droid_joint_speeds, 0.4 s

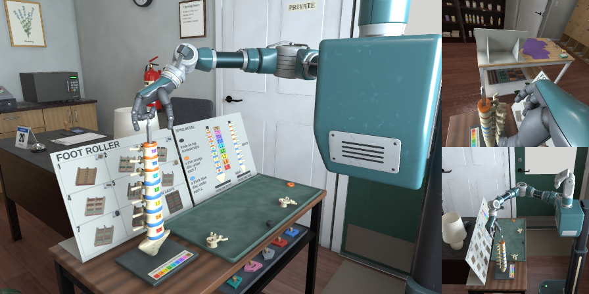R joints 97 27 -93 81 122 -54 0, 559 89 357, -35 27 -90, 58 81 1, 46, tips 15 4 125, 15 87 126, 6 44 74, -10 40 66, -21 40 59. Torso joints 742. Base. Camera -90 606 522, 61 -75 -27, -78 -63 -1

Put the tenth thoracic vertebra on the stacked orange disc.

[0.03, 0.72, -0.36, 0.62, -0.49, 0.53, 0.66, 0.71, 0.000, 0.028, 0.001, 0.000, -0.014, 0.000, 0.000, 0.000, 0.000, 0.000, 0.000, 0.000, 0.000, 0.000, 0.000, -0.004, 0.000, 0.000, 0.000]
